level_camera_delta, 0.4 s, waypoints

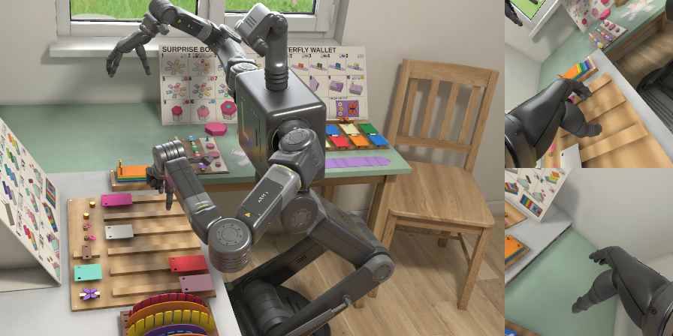R -309 806 1928, 0 100 0, -94 0 -33, 96, tips 15 -12 123, 21 106 124, 4 106 125, -13 107 122, -28 104 102. L -138 989 1506, 0 100 2, 26 2 -96, 63, tips 15 -8 125, 24 -86 126, 6 -86 125, -10 -40 66, -22 -39 60. Base. Camera 1060, 5 50 86, 99 -10 0

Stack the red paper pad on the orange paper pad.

R501500500500500500500 L578517352500500500501t500500500i501500500m500501500r500500500l500500500 B500500500
